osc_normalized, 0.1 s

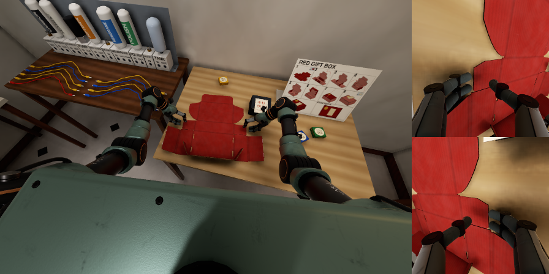R 574 -192 37, 0 49 -87, 0 -87 -49, 30, tips 0 -24 145, 12 23 147, -12 23 147. L 572 210 36, 0 -49 -87, 0 -87 49, 30, tips 0 24 145, 12 -24 147, -12 -23 147. Base. Camera 118 7 738, 46 5 -89, 12 -99 0

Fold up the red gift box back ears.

[-0.004, 0.011, -0.028, 0.000, 0.000, 0.000, 0.52, 0.000, 0.000, 0.000, 0.000, 0.000, 0.000, 0.000, 0.000, 0.000, 0.003, -0.008, -0.029, 0.000, 0.000, 0.000, 0.52, 0.000, 0.000, 0.000, 0.000, 0.000, 0.000, 0.000, 0.000, 0.000, 0.000, 0.000, 0.000]
